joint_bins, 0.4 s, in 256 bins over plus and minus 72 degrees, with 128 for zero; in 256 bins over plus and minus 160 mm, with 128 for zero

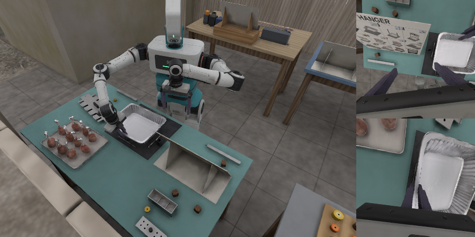R joints 87 29 -98 69 -78 87 143, 509 -185 87, -23 7 -97, -94 25 24, 14. L joints 104 33 -78 101 -74 107 -109, 420 132 316, 0 0 -100, 0 -100 0, 128. Torso joints 386. Base. Camera 1227 424 1091, -67 -24 -70, -32 95 -1

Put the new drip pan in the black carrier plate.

127 128 128 127 128 127 130 0 128 128 128 128 128 128 128 255 128 128 128 128
